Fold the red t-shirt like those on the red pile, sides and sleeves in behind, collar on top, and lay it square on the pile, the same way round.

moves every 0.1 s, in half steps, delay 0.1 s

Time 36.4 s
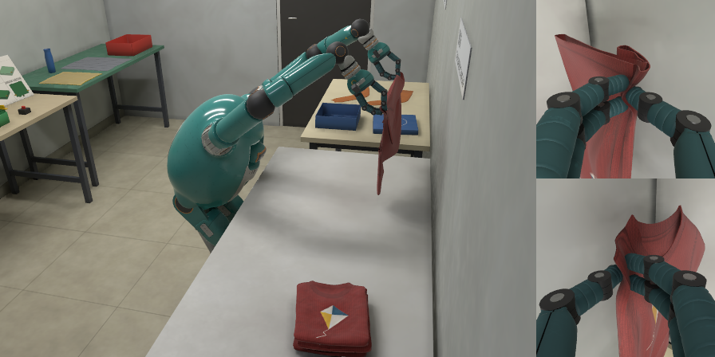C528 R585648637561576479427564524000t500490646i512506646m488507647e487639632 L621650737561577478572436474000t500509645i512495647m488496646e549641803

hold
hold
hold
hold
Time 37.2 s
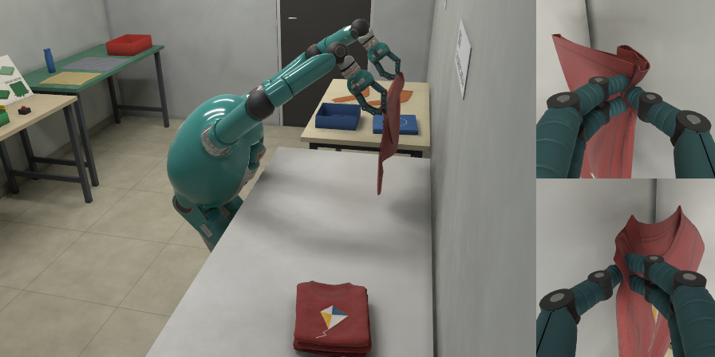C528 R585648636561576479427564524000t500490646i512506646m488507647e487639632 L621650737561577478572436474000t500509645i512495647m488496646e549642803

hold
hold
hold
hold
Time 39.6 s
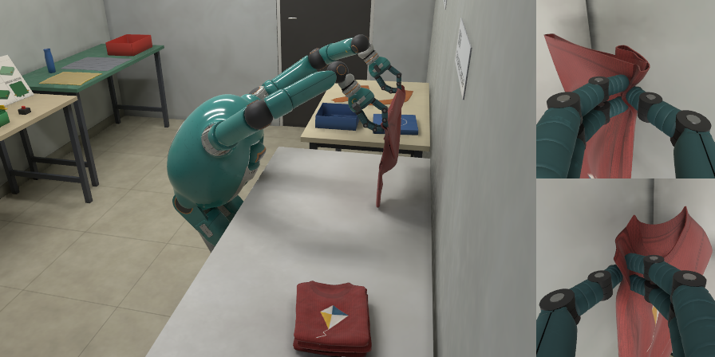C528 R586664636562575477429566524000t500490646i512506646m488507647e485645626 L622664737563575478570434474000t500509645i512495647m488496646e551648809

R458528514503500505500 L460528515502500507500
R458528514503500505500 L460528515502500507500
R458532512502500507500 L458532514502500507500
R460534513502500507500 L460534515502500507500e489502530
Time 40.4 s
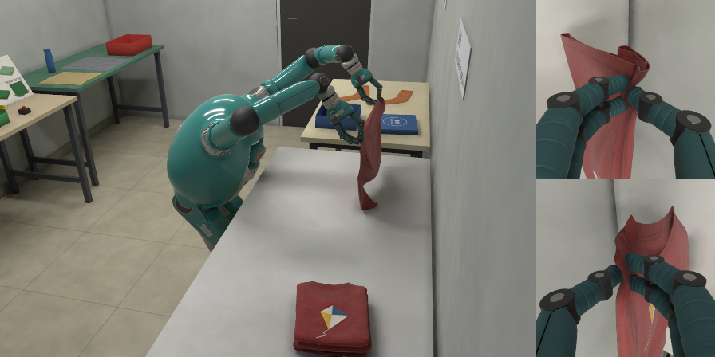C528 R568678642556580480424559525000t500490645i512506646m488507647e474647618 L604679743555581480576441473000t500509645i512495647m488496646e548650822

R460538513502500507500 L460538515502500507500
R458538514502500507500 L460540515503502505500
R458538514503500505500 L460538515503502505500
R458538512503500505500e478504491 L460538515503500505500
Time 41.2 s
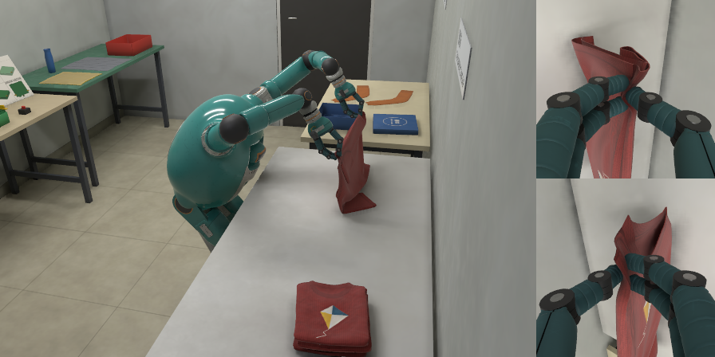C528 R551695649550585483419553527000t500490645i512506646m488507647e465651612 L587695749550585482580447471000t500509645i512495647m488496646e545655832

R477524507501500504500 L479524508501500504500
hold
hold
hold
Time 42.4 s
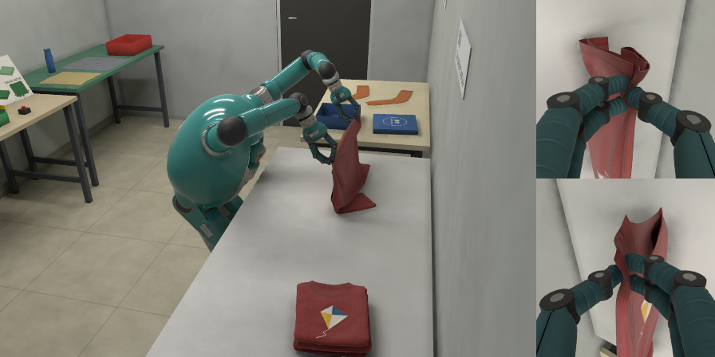C528 R547699650548586483418551527000t500490645i512506646m488507647e464652611 L583699751547586483581449470000t500509645i512495647m488496646e544656834

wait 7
R497502501 L497502501
R484516505499500502500 L484516505
R468532509501500504500 L469532511501500503500
R461540511503502505500 L462540515503500505500
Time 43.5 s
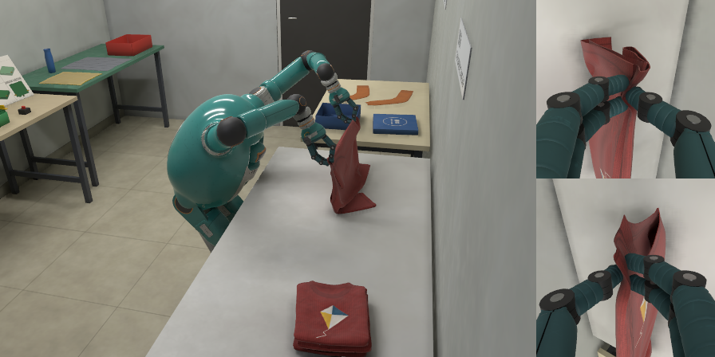C528 R544702651547587483418550527000t500490645i512506646m488507647e463652611 L580702751547586483581450470000t500509645i512495647m488496646e543656835

R462540513503500505500 L462540515502500507500
R462540513502500507500 L464540514502500507500
R463540511502500507500 L465538512502500507500
R463540511503500509500 L465538512503500509500
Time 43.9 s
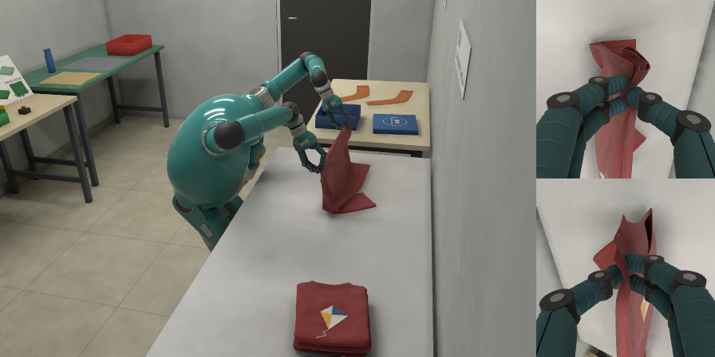C528 R536710654543589484416546528000t500490645i512506646m488507647e461655609 L572711754543589484583454469000t500508645i512495647m488496646e542658838

R465538512505500510500 L464540514505500512500
R465536510504500514500e498502499 L467538513504500514500
R465538510505500516500e501500503 L469538513505500516500
R469538511507500519500 L469536513507500519500e501500496
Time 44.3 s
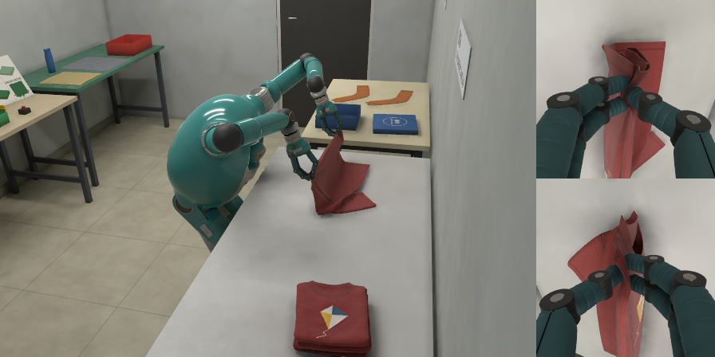C528 R528719657535593487412538530000t500490645i512506646m488508647e460656608 L564719757535593487587462468000t500508645i512495647m488496646e542660839

R469536511508500521500 L469536511509500519500
R470536509508500521500 L470536509509500519500
R470536507506500521500 L472536510508500521500
R470534509507500519500 L472534510507500519500
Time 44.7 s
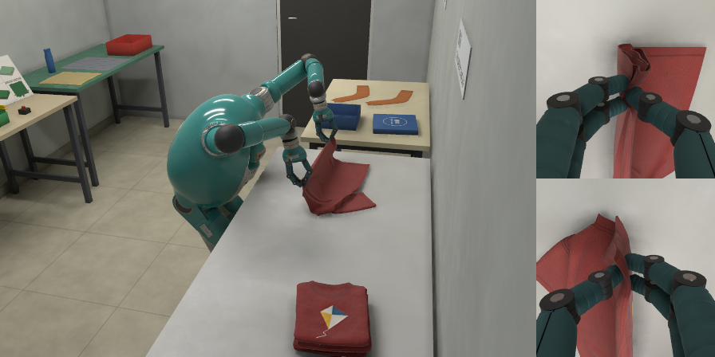C528 R521727659521597493408523531000t500490645i512506646m488508647e461657608 L557727760521597492591477467000t500508645i512495647m488496646e543661838

R472534510507500519500 L472534510505500516500
R472532508506500514500 L474532511506500514500
R472532508505500512500 L474532511504500514500
R474530509503500509500 L474532511503500509500
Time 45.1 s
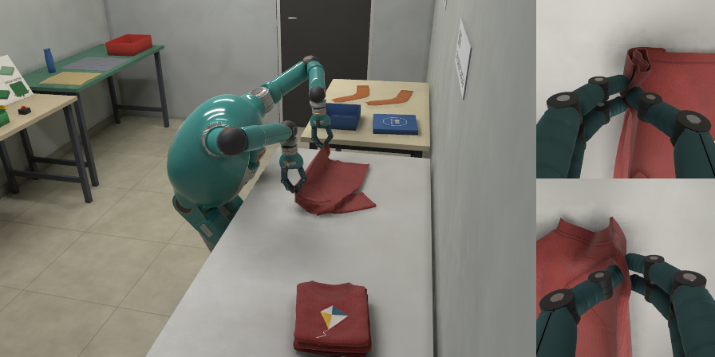C528 R515734662509600497406510532000t500491645i512506646m488508647e463660607 L551734762509600497594490466000t500508645i512495647m488496646e545663837

R474530511501500509500 L476532511504500508500
R474530509502500507500 L476530509502500507500t500476486
R477528507503500505500 L477528507502500507500
R479524506503500505500e504502501 L479524508
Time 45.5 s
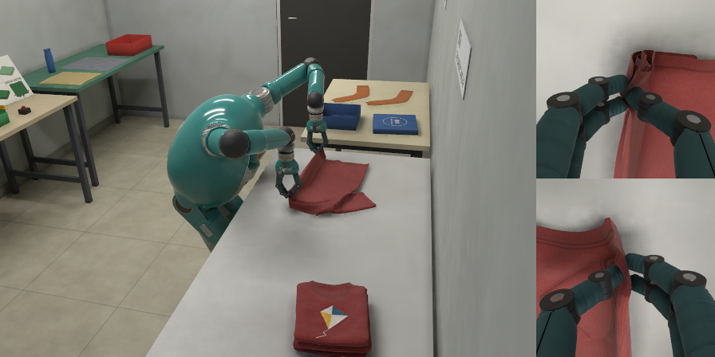C528 R509741664503600499405504532000t500491645i512506646m488508647e465662607 L545741764503600499594496466000t500508645i512495647m488496646e546665837

R481522507501500504500e507476511 L483522507501500503500
R484520510501500504500e513450525 L485520502501502504500e503482490
R488514511501498503500e518434535 L487516496501504504500e498448474
R492508504e513428540 L492506500e487424469
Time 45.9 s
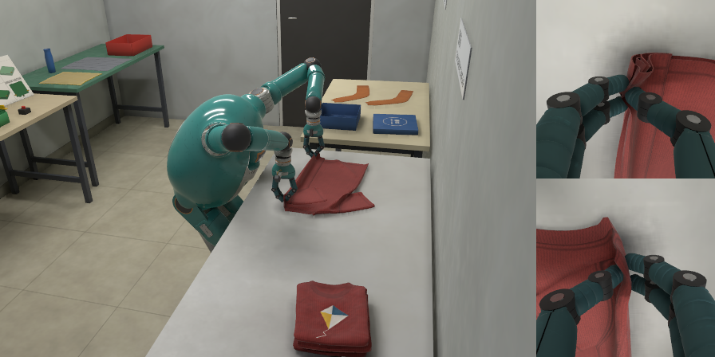C528 R506746666501600500405501532000t500491645i512506646m488508647e467657609 L541746765500600499594500465000t500508645i512495647m488496646e546665836

R493506496499502502500e508432542 L498504508501498498500e479418468
R493506496e508450534 L496506507500498500500e482428465
R494506498e509466526 L494508505e485438460
R496506499e510474522 L498506506502498501500e484440457
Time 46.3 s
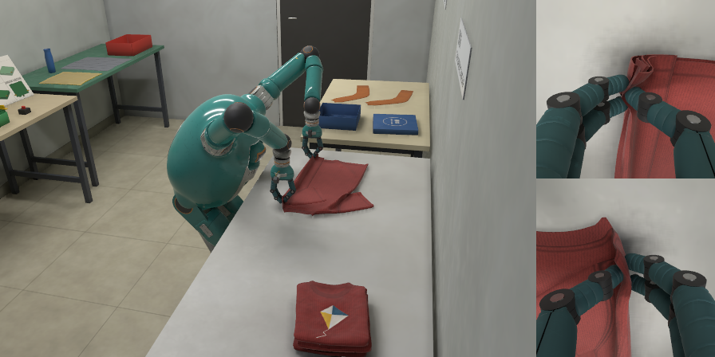C528 R504747666500600500405501532000t500491645i512506646m488508647e469644618 L540747765500600499594500465000t500508645i512495647m488496646e543649829

Re505484516 Le486458471
hold
hold
R500500500
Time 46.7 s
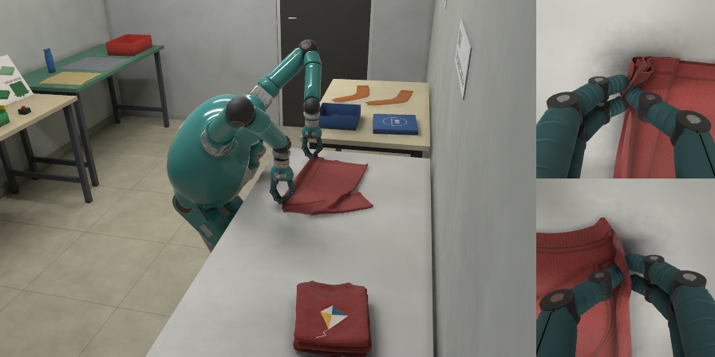C528 R504748666500600500405500532000t500491645i512506646m488508647e470640621 L540748766500600500594500466000t500508645i512495647m488496646e541641823

hold
Rt500524487i500482491m500480490 Lt500478487i500518490m500517490
Rt500509494i500496496m500494495 Lt500492495i500504496m500503496
Rt500489499i500515500m500513499 Lt500513500i500485500m500484500
Rt500478500i500523500m500520499 Lt500523501i500476500m500480500
Rt500476502i500524501m500524501 Lt500525502i500475501m500475501
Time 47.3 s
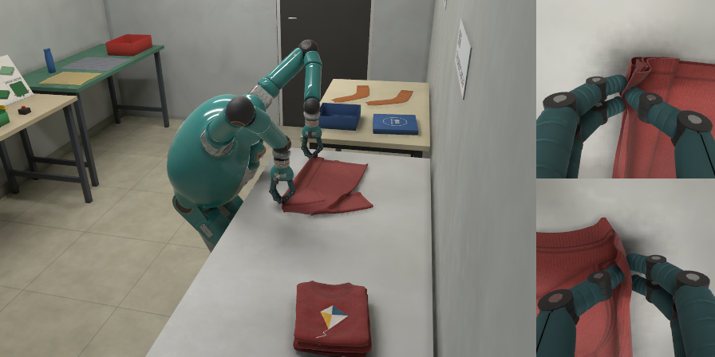C528 R504748666500600500405500532003t500490644i512509646m488510646e470640621 L540748766500600500594500466000t500509644i512492646m488492646e541641823

Rt500486501i500514500m500514501 L500498500t500515501i500485500m500484501
Ri500505500 Lt500505500i500495500m500492500
Rm500501500
Lt500499500
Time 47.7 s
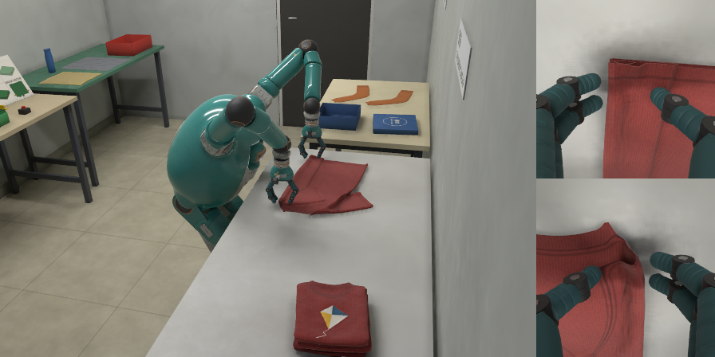C528 R504748665500600500405500532046t500468645i512531646m488530647e470640621 L540747766500600500594500466046t500532645i512469647m488470647e541641823

R500498500t500501500
hold
L500498500
R500498500
L500498500
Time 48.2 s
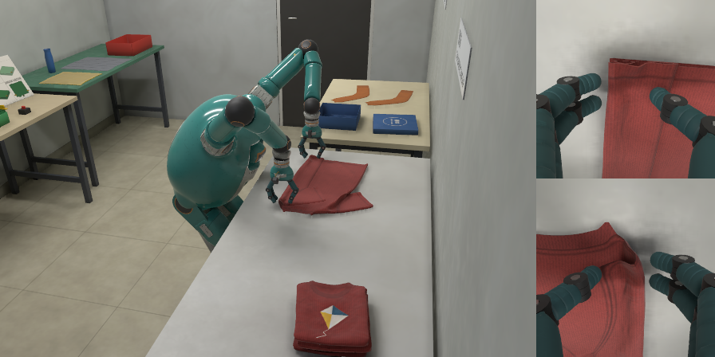C528 R504747666500600500405500532045t500469645i512531647m488530647e470640621 L540747766500600500594500466045t500531645i512469647m488469646e540641823

R500498500 L500498500
hold
R500498500 L500498500
hold
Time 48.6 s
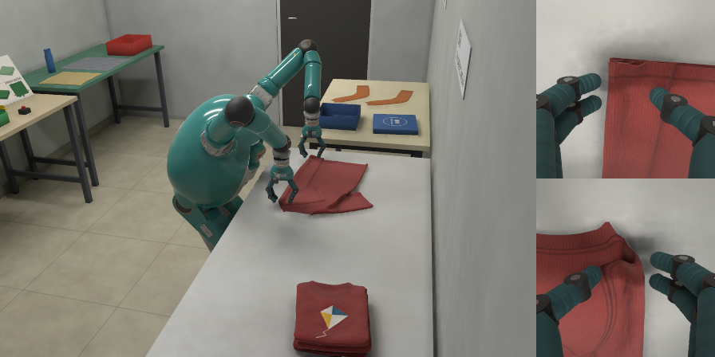C528 R504747666500600500405500532045t500469645i512531647m488530647e470640621 L540747766500600500594500466045t500531645i512469647m488469646e540641824

hold
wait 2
R501480498 L502480501e492504518
R504460495e464504482 L504462499e486510538
R510450495e462516475 L509452499e486516539
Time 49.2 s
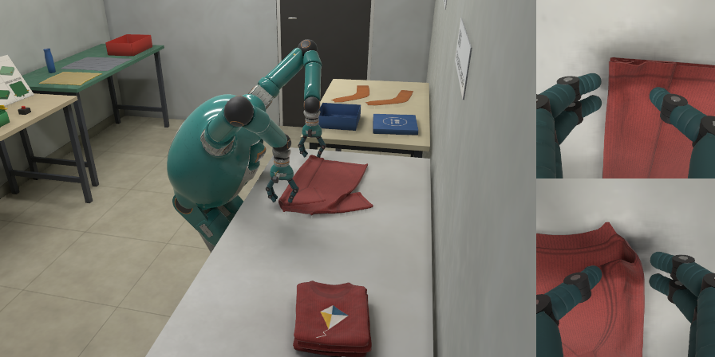C528 R504745665500600500405500532045t500469645i512531647m488530647e468639621 L540745766500600500594500466045t500531645i512469647m488469646e540641825

R515450492e468520475 L511450499e489516536
R520452490e477518480 L516454497e491516529
R524456489500502500500e486516485 L521458494e496514520
R531458487e495518488 L527458494e500512513
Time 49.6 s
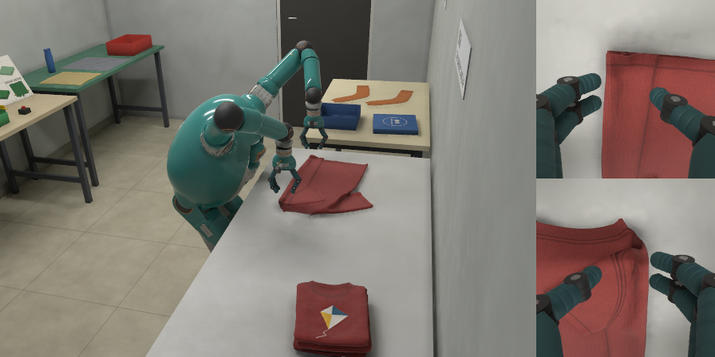C528 R507734664500600500405500532045t500469645i512531647m488530647e461643616 L543735766500600500594500466045t500531645i512470647m488469646e537644833

R538458485e504518489 L534458492e502510507
R546460481e511518491 L542460488e508512500
R551462478e518516495 L547462485e514514494
R558464476e526516498 L553464483e518516489
